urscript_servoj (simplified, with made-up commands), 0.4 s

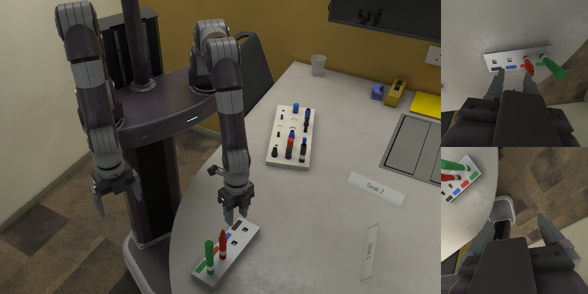R joints 15 4 27 118 0 30 -15, 342 -264 318, 0 0 -100, 0 -100 0, 94. L joints -22 39 30 78 0 33 26, 470 27 201, 1 0 -100, 8 -100 0, 42. Torso joints 809. Base. Camera 1148 -443 1184, -64 40 -65, 54 84 -1
right: servoj([0.2586, 0.0724, 0.4767, 2.0653, -0.0006, 0.5272, -0.2582])
right: rq_move(0)
left: servoj([-0.3755, 0.6761, 0.5269, 1.3550, -0.0035, 0.5753, 0.4547])
left: rq_move(141)
set_torso([0.809])
set_base([0.000, 0.000, 0.0000])

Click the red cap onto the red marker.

right: servoj([0.2581, 0.0717, 0.4767, 2.0659, -0.0018, 0.5268, -0.2567])
left: servoj([-0.1482, 0.6086, 0.5914, 1.4563, -0.0110, 0.4814, 0.3453])
set_base([0.000, 0.000, -0.0002])
